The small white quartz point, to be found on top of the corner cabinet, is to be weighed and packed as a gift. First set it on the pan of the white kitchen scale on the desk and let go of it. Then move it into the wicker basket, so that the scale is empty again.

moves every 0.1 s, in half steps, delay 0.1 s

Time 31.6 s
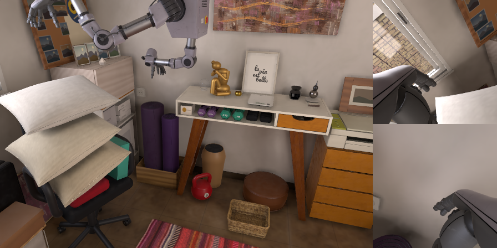C525 R441641780491599508544497589096t515488623i526605624m505606625r484606622l460602603e507598717 L332531591500600500596500471096t515512623i526395624m505394625r484394622l460398603e402548583

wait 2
Rr501490501l500498501
Rr504458494l505476507
Rr505436467l511447495
Rr504447447l512439467
Rr501476456l508460453
Rr500496477l502488464
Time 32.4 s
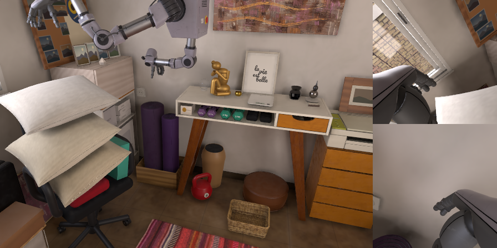C525 R441641780491599508544497589096t515488623i526605624m505606625r489540582l473541588e507598717 L332531591500600500596500471096t515512623i526395624m505394625r484394622l460398603e402548583

Rr500499493l499501484
Rr500500495l500501494
R494496499500496500500t500503501i500497501m500496500
R484490496501490498500t500507501i499493501m500493500
R471480491504480497500t500510501i499490501m500490500l500500499
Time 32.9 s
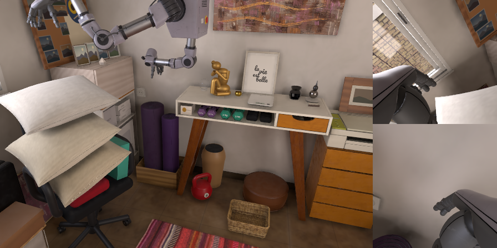C525 R440640780491599508543496590096t515489623i526604625m505604625r489540567l473538560e507598716 L332531591500600500596500471096t515512623i526395624m505394625r484394622l460398603e402548583

R458470486505470496500t500511501i499489500m500489500
R452464483506464494500t500511500i499490500m500489500
R448462483506462494500t500506501i500499500m500498500r500500499
R446462482506462494500t501522499i499491500m500490499r500500497l500500498
R446460482507460495500t500501500i500499500m500498500r500500499l500499500
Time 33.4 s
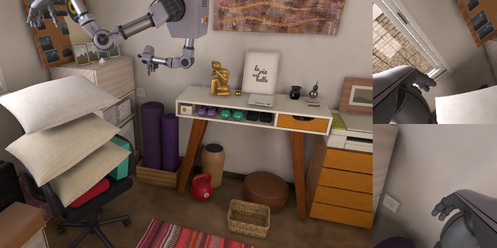C525 R429632776493599510515491598073t515504625i525591626m505592625r489540566l473538560e501598711 L332531591500600500596500471096t515512623i526395624m505394625r484394622l460398603e402548583

R445460479507460495500t500500499i500497499m500497500r500500501l500500501
R447462480507462495500i500501500l500500501
R446462482508462493500r500500501
R447462480508462493500t500499500
R447462480507462495500
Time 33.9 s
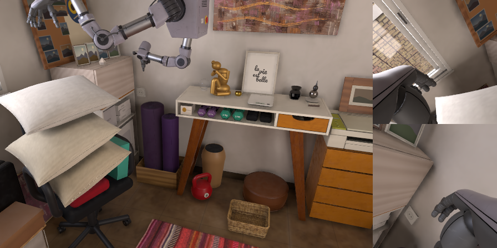C525 R415622772495599515480484597066t515507624i524588626m505588625r489540566l473538560e494597706 L332531591500600500596500471096t515512623i526395624m505394625r484394622l460398603e402548583

R445462479507460495500
R445462479508460493500
R448462478508462493500
R448462478509462496500
R448464478509462496500
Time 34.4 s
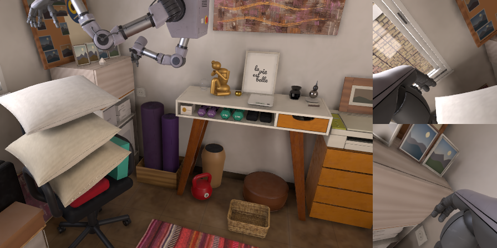C525 R402613767495598520449480584066t515506624i524587626m505588625r489540566l473538560e487595703 L332531591500600500596500471096t515512623i526395624m505394625r484394622l460398603e402548583

R446466477510462494500
R446464477510462494500
R448466478509464496500
R446466477511462497500
R449468477512462495500
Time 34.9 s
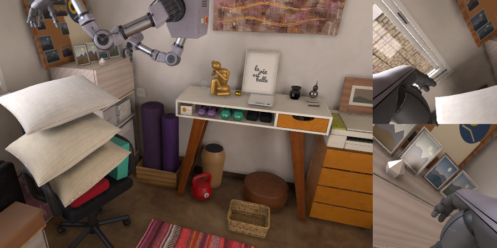C525 R387602760491596527421476557066t515506624i524587626m505588625r489540566l473538560e476591700 L332531591500600500596500471096t515512623i526395624m505394625r484394622l460398603e402548583

R450470475512464495500
R449470477512464495500
R449472477512462495500
R449476477512462495500
R450478475512464495500
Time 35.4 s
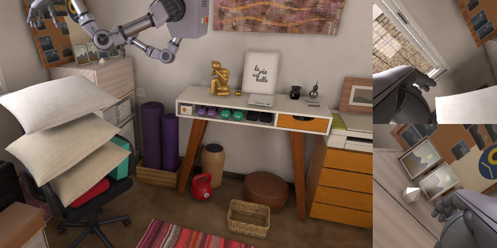C525 R373594754485593534406476525066t515506624i524587626m505588625r489540566l473538560e468586700 L332531591500600500596500471096t515512623i526395624m505394625r484394622l460398603e402548583

R450482475514464496500
R451484478514464496500
R452490479513464493500
R452490479513464493500
R458496481513464493500
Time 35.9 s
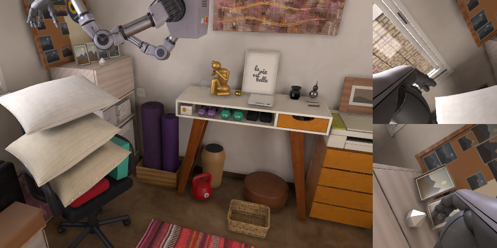C525 R361590749479590539402480493066t515506624i524587626m505588625r489540566l473538560e461582701 L332531591500600500596500471096t515512623i526395624m505394625r484394622l460398603e402548583

R461500483513464493500
R466504486514464492500
R470506488514464492500
R476510494514464492500
R485514499514466492500
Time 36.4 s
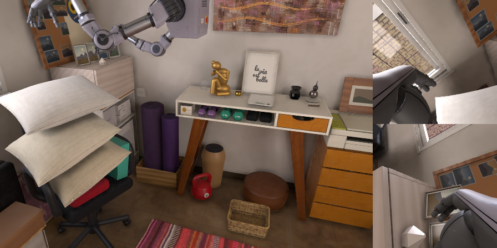C525 R350591744471586542410491457066t515506624i524587626m505588625r489540566l473538560e453575706 L332531591500600500596500471096t515512623i526395624m505394625r484394622l460398603e402548583

R493514501513470493500
R497510501509478496500
R499508502506488497500
hold
R500500500500498500500
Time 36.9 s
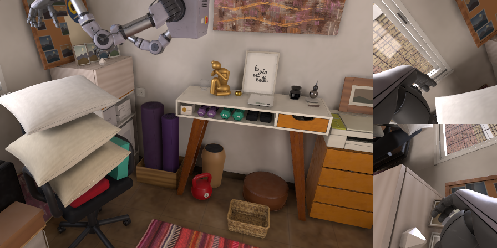C525 R348594745467584544420500439066t515506624i524587626m505588625r489540566l473538560e452574709 L332531591500600500596500471096t515512623i526395624m505394625r484394622l460398603e402548583

hold
hold
R499502502i500501500
R497512505t500501500
R495526509t500506500i500499500m500497500r500500499l500500499
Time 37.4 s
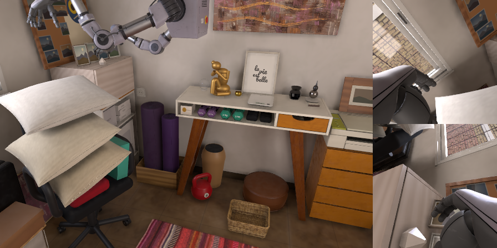C525 R348594745466584543421500439066t515506624i524588626m505588625r489540566l473538560e452574710 L332531591500600500596500471096t515512623i526395624m505394625r484394622l460398603e402548583

R492542514498502499500t500501500i500500499m500499500r500500499l500500499
R489554517t500502500m500499500r500500499l500500501
R489548517t500498500i500499500r500500501l500500501
R491536513t500501500i500498500m500498500r500500501
R493528508t500505500i499494500m500495500
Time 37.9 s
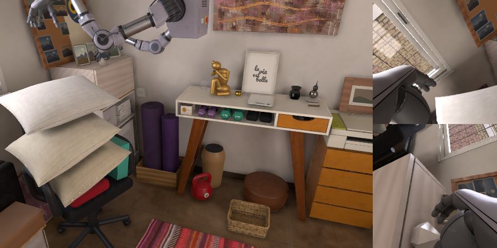C525 R346605748467584543420500440063t515509624i524587625m505586625r489540566l473538560e451574713 L332531591500600500596500471096t515512623i526395624m505394625r484394622l460398603e402548583

R496522507t500509500i499491500m500491500
R498512504t500511500i499489500m500489500
Rt500511500i499489500m500489500
Rt500506500m500496500
Rt500503499i500500499m500499499r500500499l500500499
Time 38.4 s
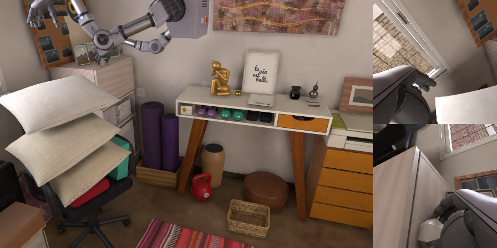C525 R345608750467584543420500440040t515519625i523574625m505575626r489540566l473538560e451574714 L332531591500600500596500471096t515512623i526395624m505394625r484394622l460398603e402548583

Rt501509498i500499500m500496498r500500497l500500497
Rt501515496i500496499m500492497
R500498500t501514497m500492498r500500497
R500486500t501515497i499492499m500489498r500500497l500500498
R502466501l500500498
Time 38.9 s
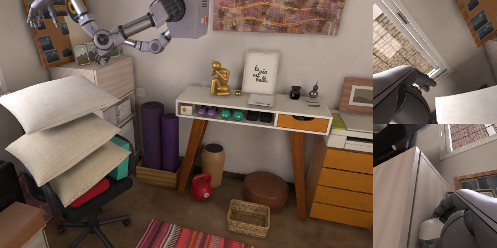C525 R345608749467584543420500440038t515521624i523574625m505575625r489540563l473538557e451574714 L332531591500600500596500471096t515512623i526395624m505394625r484394622l460398603e402548583

R508438498r500500497l500500498
R516418495t500513498i500495499m500491498r500500497l500500498
R530414491t500515497i500494499l500501498
R541418488t501516497m500490497r500501497l500501498
R542442489l500501498
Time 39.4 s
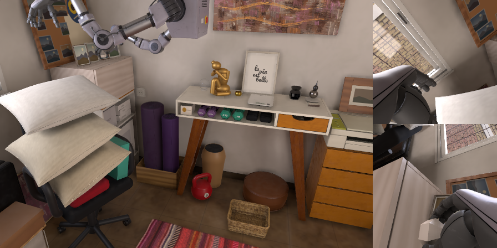C525 R350590748467584543420499440038t515520624i523573625m505574625r489540559l473538554e452574712 L332531591500600500596500471096t515512623i526395624m505394625r484394622l460398603e402548583

R535462490l500501498
R519484494r500501499
hold
R502500501
Rr500501499l500501499
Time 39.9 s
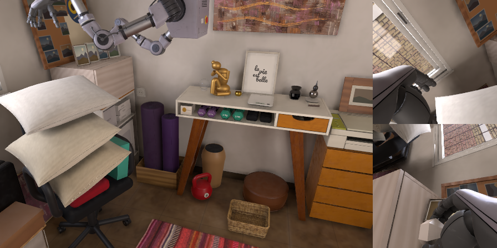C525 R356583747467584543420500440038t515521624i523573625m505574625r488542556l472539551e453576711 L332531591500600500596500471096t515512623i526395624m505394625r484394622l460398603e402548583

hold
B496500495
B489501487
B480502477
B472503468
B464504459
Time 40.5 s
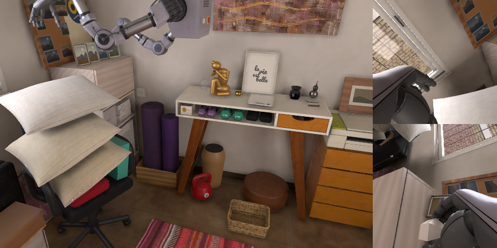C525 R365583751469584544418500443038t515521624i523573625m505574625r488543555l472540551e464576711 L335531597500600500594500467096t515512623i526395624m505394625r484394622l460398603e405548586

B457505451
B450506443
B445507437
B439508430
B435508425
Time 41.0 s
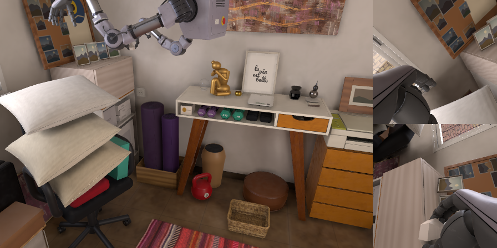C525 R411583766478584550408500461038t515521624i523573625m505574625r488543555l472540551e502576706 L350531621500600500586500448096t515512623i526395624m505394625r484394622l460398603e418548597

R501502498501500498500 B432509422
B429510418
B428511417
R498498499 B427511415
B428511417
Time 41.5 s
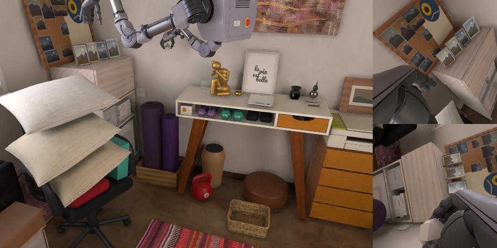C525 R481583770494584554401500489038t515521624i523573625m505574625r488543555l472540551e551576686 L381531649500600500567500426096t515512623i526395624m505394625r484394622l460398603e439548606

B429510418
B432510421
B434509423
B438509428
B443507435
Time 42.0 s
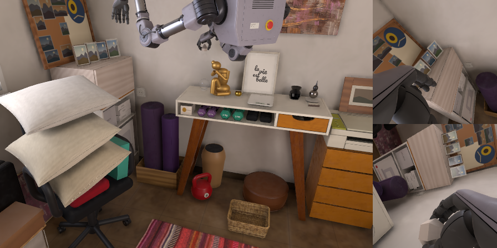C525 R549583754510584553402500518038t515521624i523573625m505574625r488543555l472540551e590576654 L418531667500600500543500410096t515512623i526395624m505394625r484394622l460398603e460548609

B448506441
B456505449
B463504457
B470503465
B479502475
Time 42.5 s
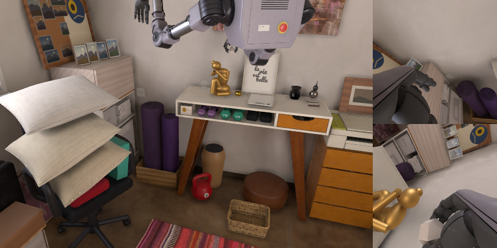C525 R587583734519584551407500536038t515521624i523573625m505574625r488543555l472540551e608576632 L443531672500600500526500403096t515512623i526395624m505394625r484394622l460398603e472548608

R498498504 B487501485
B494501493
hold
Rt500516497i500494499
hold
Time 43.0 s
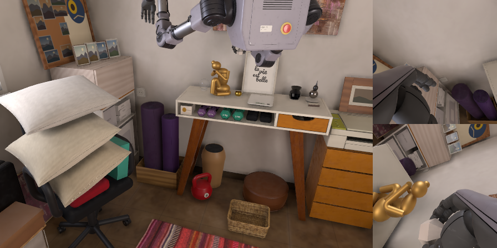C525 R597583727522584549409500541038t515521624i523573625m505574625r488543555l472540551e612576625 L450531673500600500521500402096t515512623i526395624m505394625r484394622l460398603e476548608

hold
hold
R510510494500498500500 L508518498498502499500
R524524486500496500500 L516540495496502498500
R543544476500494500500 L528568490495504497500
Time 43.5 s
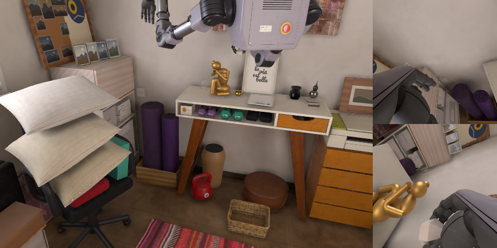C525 R598584727522584550408500540038t515521624i523573625m505574625r488543555l472540551e613576624 L450532673500600500520500402096t515512623i526395624m505394625r484394622l460398603e476549607

R555558471500492500500 L536588488493504496500
R563572464500490500500 L543602485491506495500
R561576463500488500500 L543604485492506493500
R555578462500488500500 L541602484494506494500
R552580462500490500500 L542602482494506494500
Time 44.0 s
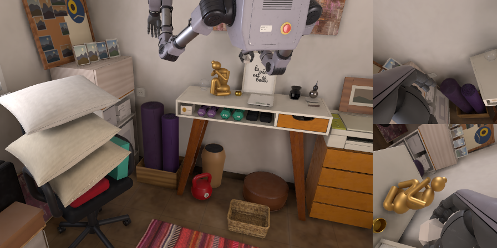C525 R613602718517584551405500532038t515521624i523573625m505574625r488543555l472540551e632588612 L461557669504600493515492401096t515512623i526395624m505394625r484394622l460398603e481568595

R552580462500490500500 L543602480492506493500
R550582463500490500500t501513497i500496499m500491497 L543602480493506492500
R550586463500490500500t501511498i500497500m500493498 L544602478495506493500
R548586462500490500500 L542602477495506493500
R547584464500490500500 L541598479495506493500
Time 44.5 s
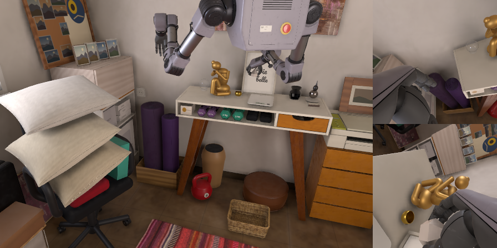C525 R626623709513584553403500523039t515520624i523573625m505574625r488543555l472540551e649593600 L472584663509599487510486401096t515512623i526395624m505394625r484394622l460398603e489582582

R546586466500488500500 L539594478495506493500
R537584470500490500500 L530574482497504494500
R530582475500490500500 L520552488497504496500
R518568485 L510526494
R510548494500496500500t500513498i500495499m500492498
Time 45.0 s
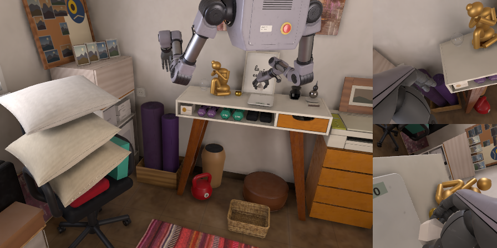C525 R636645701508584554401500514039t515520624i523573625m505574625r488543555l472540551e657593595 L480603659514598483504482402096t515512623i526395624m505394625r484394622l460398603e496588574

R501524498t501515497m500491497
Rt500513498m500492498
Rt500511498i500497499m500493498
Ri500497499
Rt501511498
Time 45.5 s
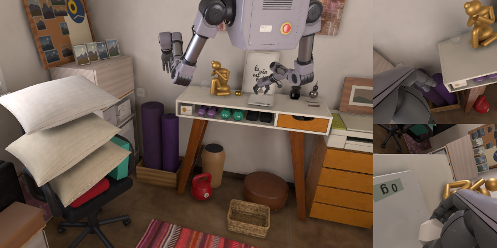C525 R636650701507584554401500513038t515520624i523573625m505574625r488543555l472540551e657593595 L481604659514598483504482402096t515512623i526395624m505394625r484394622l460398603e496588574

hold
R499500502
hold
hold
hold
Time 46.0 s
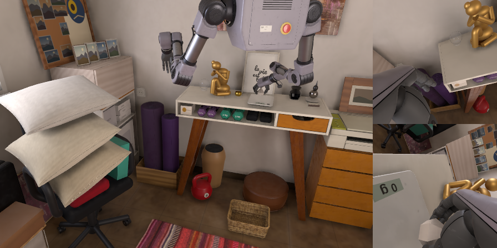C525 R636650701507584554401500513039t515520624i523573625m505574625r488543555l472540551e657593595 L481604659514598483504482402096t515512623i526395624m505394625r484394622l460398603e496588574

R500516500
R499530502
R500534500
R500526500t500513498i500496500m500492498
R501516498t500511498i500497500m500493498
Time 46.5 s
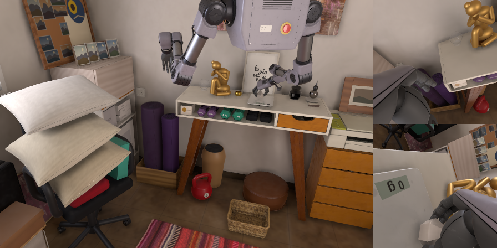C525 R636656701507584554401500513039t515520624i523573625m505574625r488543555l472540551e655592597 L480604659514598483504482402096t515512623i526395624m505394625r484394622l460398603e496588574

R500508500t500508499m500495499
R500504500t500503500i500499500m500498500
Rt500499500i500500499m500501500
R500500500i500501500
Rt500499500i500501500
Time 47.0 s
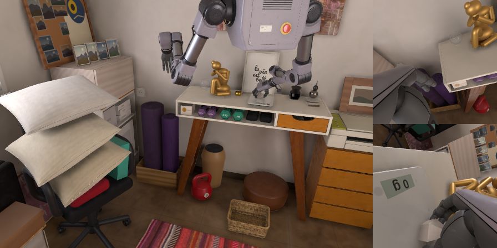C525 R636657701507584554401500513041t515518625i523574625m505576625r488543555l472540551e655592597 L481604659514598483504482402096t515512623i526395624m505394625r484394622l460398603e496588574

Ri500502500m500501500
Rt500497500i500503500m500503500
R500500500t500493500i501507500m500507500r500499503l500499502
R500498500t500490500i501510500m500509500r500499505l500499504
R498488495t500491500i501509500m500509500r500499506l500499505
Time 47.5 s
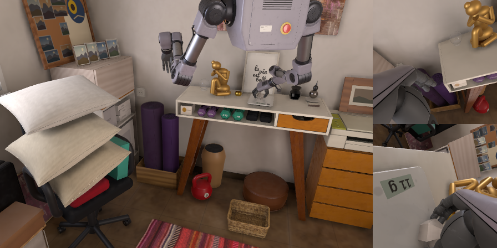C525 R636657701507584554401500513054t515512625i524581625m505582625r488542558l472539552e655592597 L481604659514598483504482402096t515512623i526395624m505394625r484394622l460398603e496588574

R499474490r500499506l500499505
R499456481i500503500r500499505l500499504
R496442477r500499504l500499504
R496444477
R497460485
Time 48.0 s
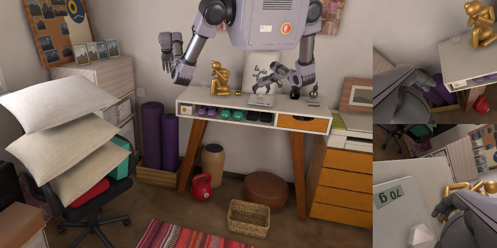C525 R635646696507584554401501513066t515507625i524587625m505588625r489540565l473538559e659593590 L481604659514598483504482402096t515512623i526395624m505394625r484394622l460398603e496588574

R499478493
hold
hold
hold
R501510507496500503500i500499500
R502524513492500502500t500501500m500499500
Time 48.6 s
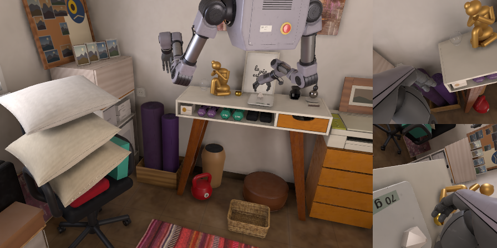C525 R635643695507584554401500513066t515507625i524587625m505588625r489540566l473538560e659593590 L481604659514598483504482402096t515512623i526395624m505394625r484394622l460398603e496588574

R503538520487500502500
R502548522485502503500
R501546519
R501538514t500501500i500498500m500498500
R500528509t500504500i499494500m500495500
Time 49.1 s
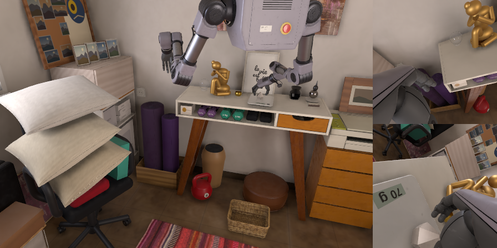C525 R636654700506589545401499514064t515507625i524586625m505587625r489540566l473538560e655591600 L481604659514598483504483402096t515512623i526395624m505394625r484394622l460398603e496588574

R502520505t500508500i499491500m500492500
R501512503t500510500i499489500m500490500
Rt500511500i499489500m500489500
Rt500510500i499494500m500489500
R500500500t500508500i500495500m500495500
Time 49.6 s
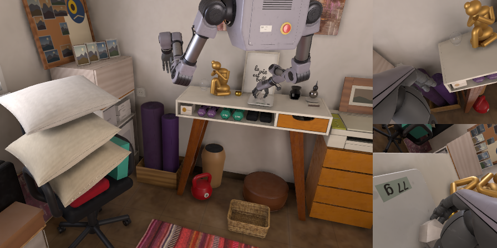C525 R636658701506589546401499514041t515518625i523573625m505574626r489540566l473538560e654591601 L481604659514598483504482402096t515512623i526395624m505394625r484394622l460398603e496588574

Rt500502499i500499500m500499499
Rt501509498i500496499m500496498r500500498l500500498
R500498500t501515496i499493498m500492497r500500497
R500482500t502517496i499492498l500500497
R499462497500498500500t501517496i499491498m500490497r500500497
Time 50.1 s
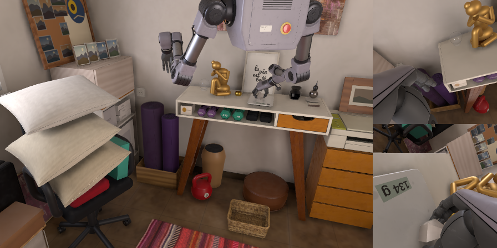C525 R636657701506589545401499514038t515519624i523572625m505573625r489540563l473538558e655591601 L480604659514598483504482402096t515512623i526395624m505394625r484394622l460398603e496588574

R490446472500494500500t501517497r500500497l500500498
R480442441500492500500l500500498
R471458411498490499500r500500497l500500498
R464474398500490500500
R463492393499490502500r500501497l500501498
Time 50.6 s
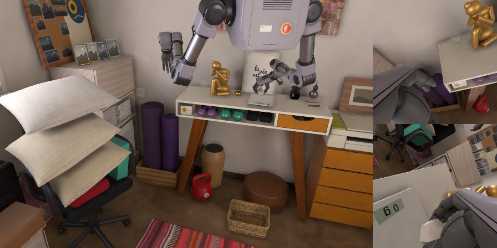C525 R631645687504589546400500508037t515520624i523571625m505572625r489540559l473538555e659595584 L481604659514598483504482402096t515512623i526395624m505394625r484394622l460398603e496588574

R462504390499492502500
R464518391499492502500
R465528397499492502500r500501499l500501498
R468540400500492500500
R469552403500494500500
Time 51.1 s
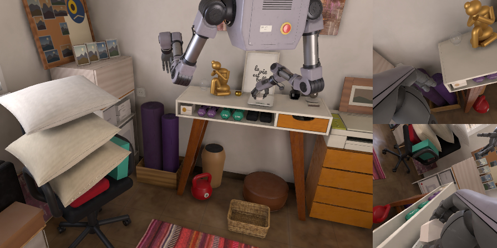C525 R623648662500589546400499501037t515520624i523571625m505572625r488541557l473539553e656596563 L480604659514598483504482402096t515512623i526395624m505394625r484394622l460398603e496588574

R469566410497494501500
R475576420497494501500
R476582428
R477582433500496500500
R482566449
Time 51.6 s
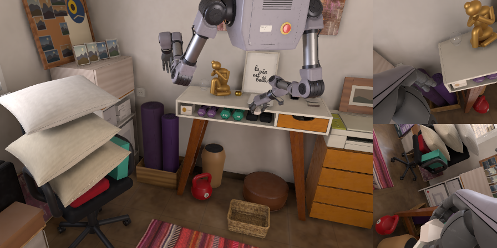C525 R615667637497589545400499496037t515520624i523571625m505572625r488542556l472540551e645594545 L481604659514598483504482402096t515512623i526395624m505394625r484394622l460398603e496588574

R489544466
R493524483
hold
hold
R502498501
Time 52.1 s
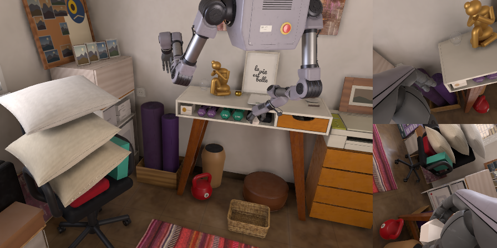C525 R612676631497589545400499495037t515520624i523571625m505572625r488542556l472540551e643593543 L481604659514598483504482402096t515512623i526395624m505394625r484394622l460398603e496588574

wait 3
R501500498
hold
R501500498501500498500
hold
R500500500
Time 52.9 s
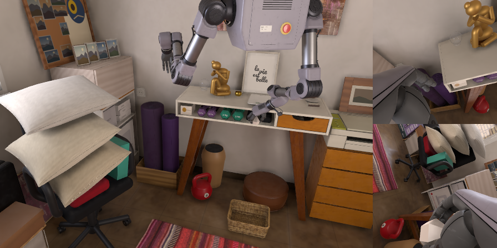C525 R613676631498589545400500495037t515520624i523571625m505572625r488542556l472540551e643593543 L480604659514598483504482402096t515512623i526395624m505394625r484394622l460398603e496588574

L500502500
R500506500e501508503 L500508500e500508500
R500514500e501516503 L500516500e500516500
R500524500e501524503 L500522500e500524500
R500530500e500532500 L500528500e500530500
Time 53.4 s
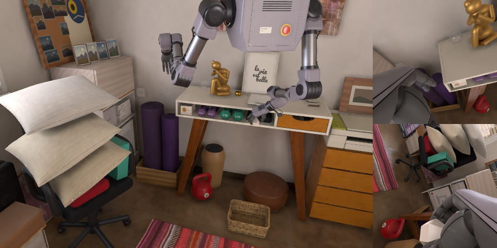C525 R613679631497589545400500495037t515520624i523571625m505572625r488542556l472540551e643596543 L480607659514598483504482402096t515512623i526395624m505394625r484394622l460398603e496591574

R500536500e500540500 L500536500e500538500
R500544500e499544502 L500544500e500544500
R500550500e500546504 L500550500e503546499
R500552500e500544504 L500554500e504546497
R500550500e500544504 L500552500e504546497
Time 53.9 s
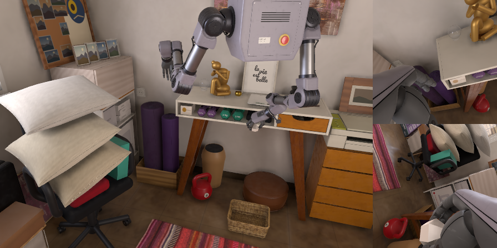C525 R613689631497589545400500495037t515520624i523571625m505572625r488542556l472540551e643605543 L480617659514598483504482402096t515512623i526395624m505394625r484394622l460398603e496599574

R500544500e501544503 L500544500e501544498
R499540502e500544500 L500542500e500544500
R500540500e500544500 L500540500e500544500
R500542500e500544500 L500542500e500544500
R500544500e502544501 L500544500e500544500
